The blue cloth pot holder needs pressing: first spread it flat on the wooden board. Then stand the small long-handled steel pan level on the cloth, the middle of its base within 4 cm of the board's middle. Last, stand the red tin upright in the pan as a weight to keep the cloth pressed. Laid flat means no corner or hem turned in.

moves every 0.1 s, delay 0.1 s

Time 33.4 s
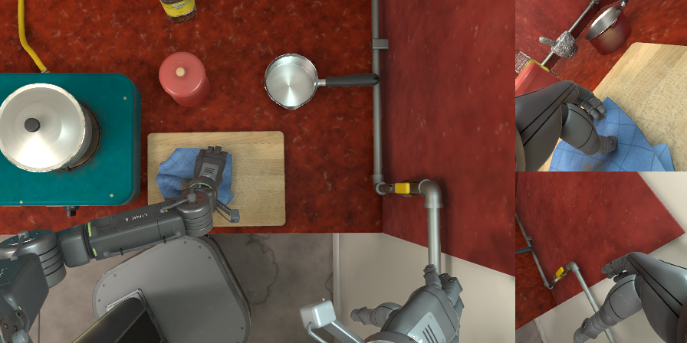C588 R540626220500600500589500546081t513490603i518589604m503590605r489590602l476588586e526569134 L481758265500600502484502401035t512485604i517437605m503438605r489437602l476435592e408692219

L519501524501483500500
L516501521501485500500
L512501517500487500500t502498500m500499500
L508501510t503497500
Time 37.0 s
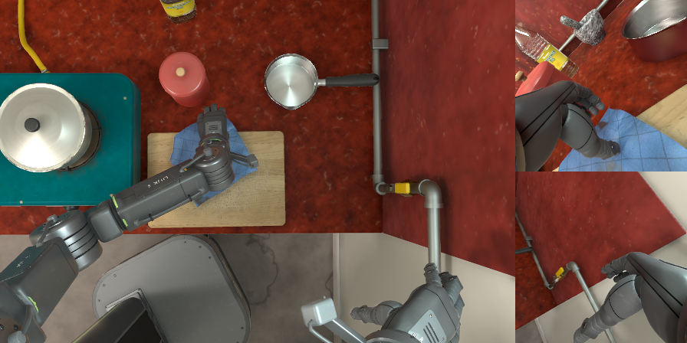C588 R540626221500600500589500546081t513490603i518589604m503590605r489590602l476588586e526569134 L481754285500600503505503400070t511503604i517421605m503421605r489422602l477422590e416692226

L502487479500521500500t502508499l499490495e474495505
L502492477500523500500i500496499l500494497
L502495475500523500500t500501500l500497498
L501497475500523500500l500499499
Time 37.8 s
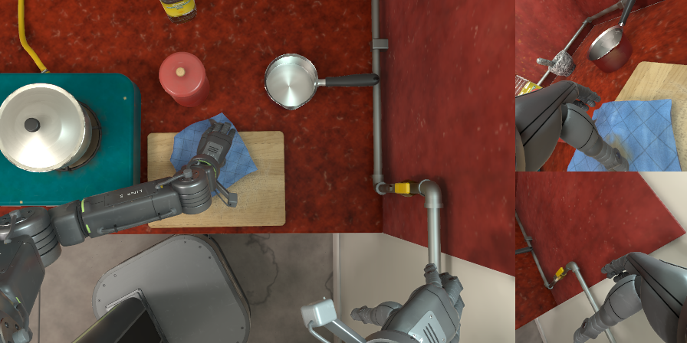C588 R540626220500600500589500546081t513490603i518589604m503590605r489590602l476588586e526569134 L483750271501600503457503410080t512511603i517411604m503411605r489410602l477415587e400687230

L502499476500523500500
L502500476500523499500
L501503477500523499500
L501507478500523500500
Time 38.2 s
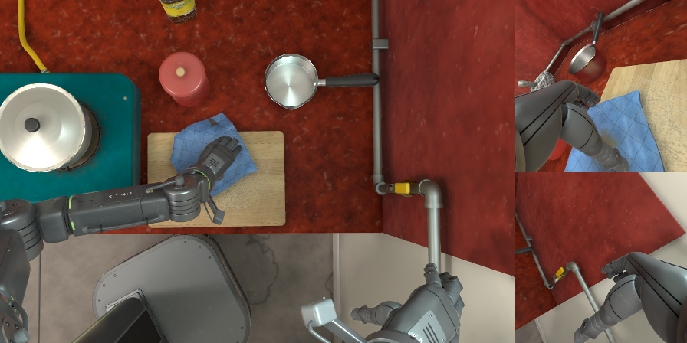C588 R540626221500600500589500546081t513490603i518589604m503590605r489590602l476588586e526569134 L484750262502600503432503427080t512511603i517411604m503411605r489410602l477415587e395684233

L501512481499523500500e497488519
L500514487499518500500e501491516
L500515492500513500500e503495511
L500515495
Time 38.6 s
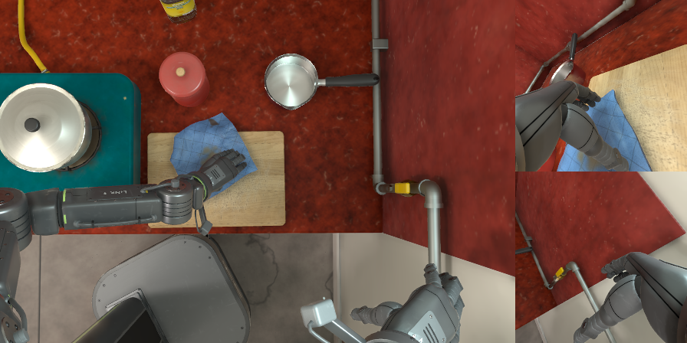C588 R540626221500600500589500546081t513490603i518589604m503590605r489590602l476588586e526569134 L484754257502600502419503442080t512511603i517411604m503411605r489410602l477414587e395681238

L500513496500504500500
L502509493500504500500
L504504489500507500500
L508501484500511499500
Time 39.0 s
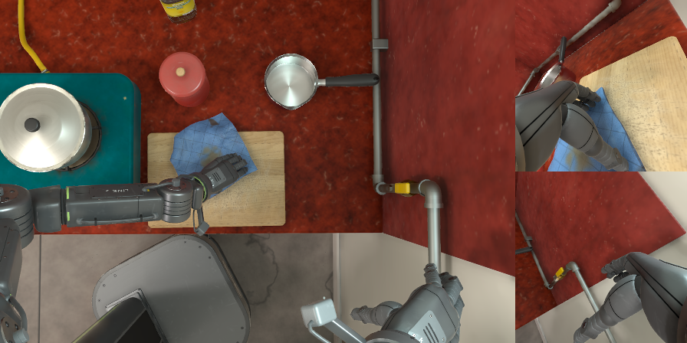C588 R540626220500600500589500546081t513490603i518589604m503590605r489590602l476588586e526569134 L484758256502600502415502447080t512511603i517411604m503411605r489410602l477414587e396682238

L510500479500515499500
L511500476500517500500t502499500
L511500474500518500500
L512500474500518500500
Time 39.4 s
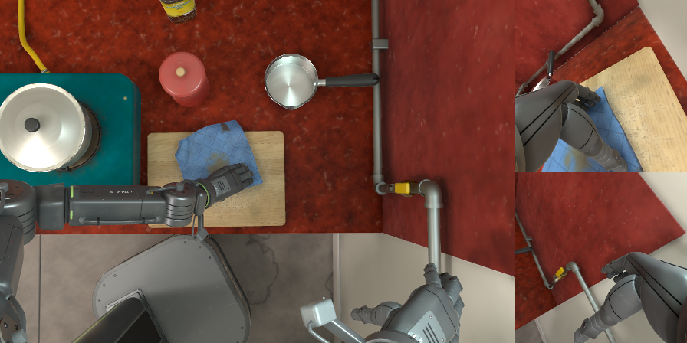C588 R540626221500600500589500546081t513490603i518589604m503590605r489590602l476588586e526569134 L488758248502600502407503465080t512511603i517411604m503411605r489410602l477414587e398681242

L512500475499518500500t502499501
L511500478499516500500t502499501
L508500482499513500500
L505500488500508499500t502498500
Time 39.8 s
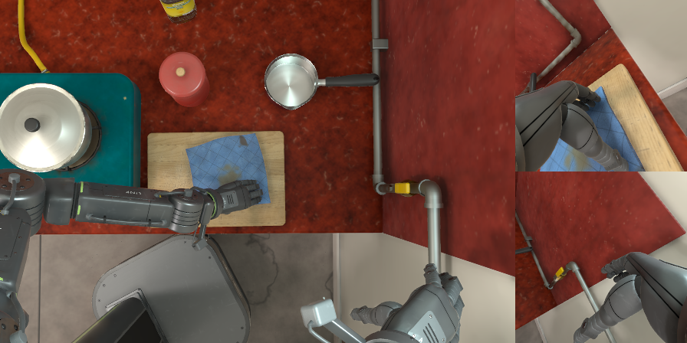C588 R540626220500600500589500546081t513490603i518589604m503590605r489590602l476588586e526569134 L492758241502600501402502483080t512511603i517411604m503411605r489410602l477413586e402680245

Lm501499501
hold
Lt502498501
Lt502497501
